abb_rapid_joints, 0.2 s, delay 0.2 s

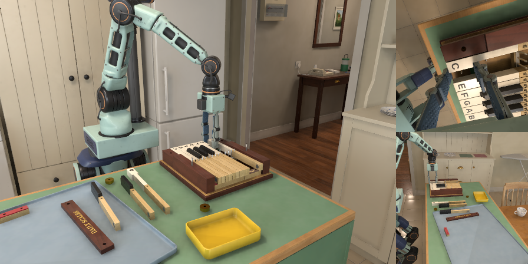R joints -6 18 35 113 -13 53 -41, 369 251 65, 0 0 -100, 100 -1 0, 49. Torso joints 302. Base. Camera 1254 -379 472, -79 52 -32, 55 84 0
MoveAbsJ [-6.2,18.1,35.3,113.1,-13.1,53.0,-41.4], vmax, fine, tool0;
g_MoveTo 49.0;
Set_torso [302.3];
Set_base [0.0,0.0,0.0];

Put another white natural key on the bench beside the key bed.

MoveAbsJ [-6.0,17.5,35.5,112.7,-12.6,53.8,-41.8], vmax, fine, tool0;
g_MoveTo 39.5;
Set_base [-0.1,0.2,0.0];
